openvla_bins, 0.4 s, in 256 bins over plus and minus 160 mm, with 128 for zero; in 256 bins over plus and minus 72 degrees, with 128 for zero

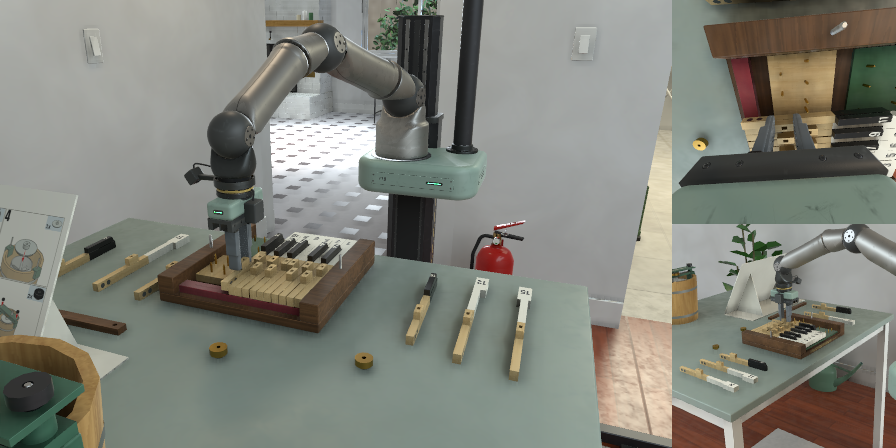R -171 63 974, 1 94 35, 36 -33 88, 25. Base. Camera 464, 0 -94 -34

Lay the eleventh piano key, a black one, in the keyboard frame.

128 133 130 128 128 128 30 128 128 128
